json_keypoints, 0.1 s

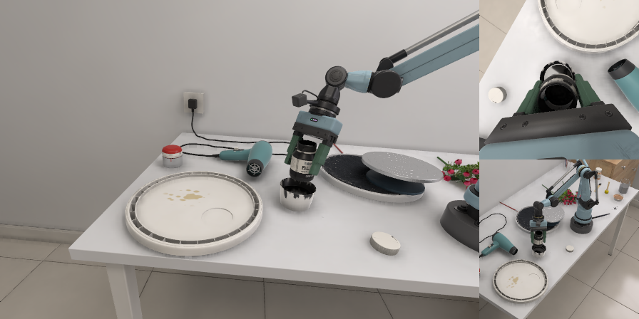R 346 230 854, -1 39 -92, 100 0 -1, 61. Camera 64 701 1085, 67 -63 -40, -66 -75 6
{"arm": {"points": [346.5, 183.0, 964.5, 305.6, 229.7, 854.2, 386.1, 229.6, 853.7]}}

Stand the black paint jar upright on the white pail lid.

{"arm": {"points": [365.6, 225.2, 965.3, 335.1, 275.3, 854.8, 405.5, 269.1, 855.1]}}
